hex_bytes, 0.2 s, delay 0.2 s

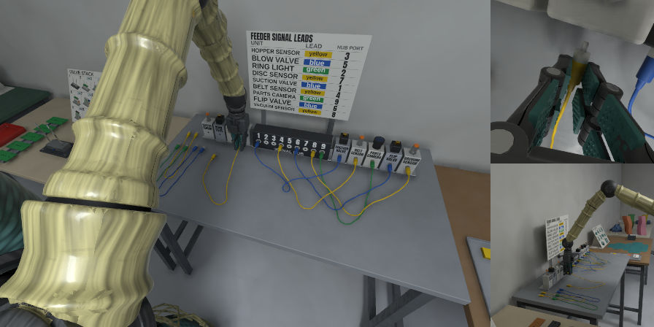R -65 658 783, 0 100 0, 94 0 -35, 13. Base. Camera 722, -5 70 71, 100 7 0

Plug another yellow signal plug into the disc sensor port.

83B7F8802800800800FFF800800800
